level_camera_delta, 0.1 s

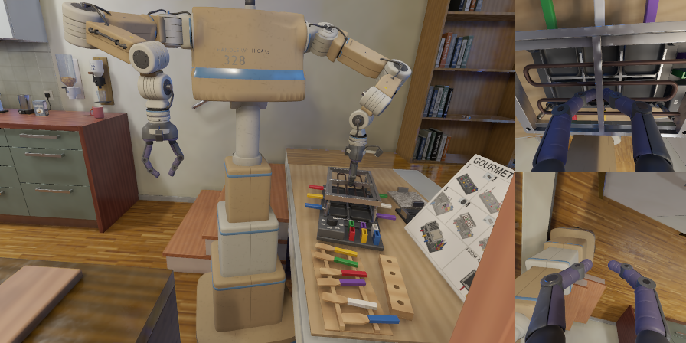R -261 286 736, 0 100 0, -97 0 -26, 23, tips 0 -20 146, 0 20 146. L 359 386 939, 1 100 4, -27 4 -96, 3, tips 0 9 145, 0 -10 146. Base. Camera 515, 1 35 94, 100 -3 0

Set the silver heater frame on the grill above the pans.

R500500500500500500499t500501499i500500499 L499500499502500500497t500478488i500533480 B500500500
